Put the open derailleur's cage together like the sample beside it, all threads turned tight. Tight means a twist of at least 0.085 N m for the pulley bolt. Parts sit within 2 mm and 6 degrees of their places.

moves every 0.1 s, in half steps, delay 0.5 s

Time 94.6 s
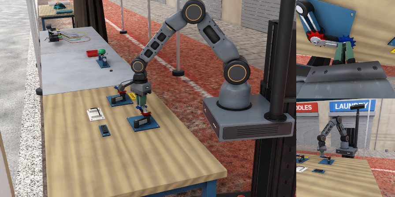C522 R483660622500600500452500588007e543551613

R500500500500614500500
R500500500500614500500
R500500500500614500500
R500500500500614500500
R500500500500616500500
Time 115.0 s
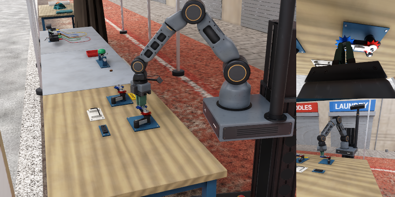C522 R483660622500600500550500414007e542552613

R500500500500500500510
R500500500499500502505
hold
R500500500500502500500
R500498500
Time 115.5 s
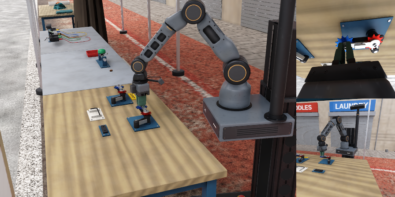C522 R483660622500600500538500407007e542552613

R500490500
R501482498500496500500
R502484492500480500500
R506490483500458500500
R509494473500436500500
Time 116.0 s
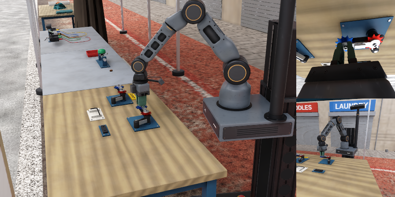C522 R483660622500600500537500407012e543551613

R509494467500418500500
R509494465500410500500
R510496463500408500500
R512500464500410500500
R511504466500410500500
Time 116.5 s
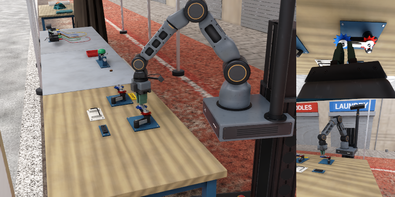C522 R484657619500600500561500421012e545549611

R509506467500416500500
R508506469500424500500
R507504477500442500500
R504502487500462500500
R502502492500478500500
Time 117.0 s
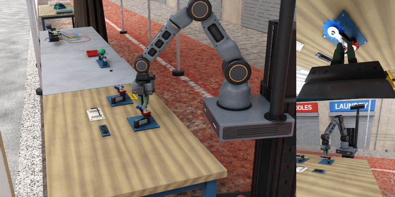C522 R487657610500600500600500490012e547548608

R501504496500488500500
R501510498
R500514500
R500512500
R500508500500500500487
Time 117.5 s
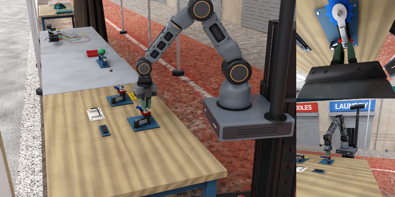C522 R488658605500600500593500536012e548548605

hold
hold
hold
hold
hold
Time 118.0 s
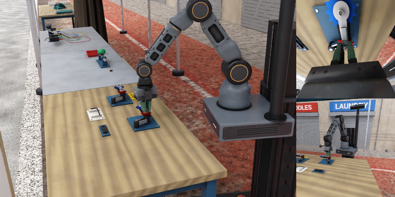C522 R488660604500600500593500538012e546549605

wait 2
R500500500500516500500
R500500500500534500500
R500500500500548500500
R500500500500552500500
R500500500500536500500
hold
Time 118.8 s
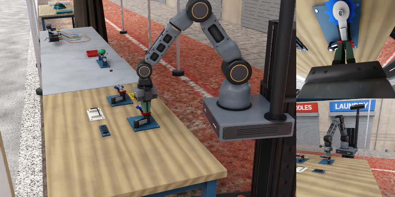C522 R488660604500600500593500537007e546549605

hold
hold
R500500500500500500510
R500500500500500500505
hold
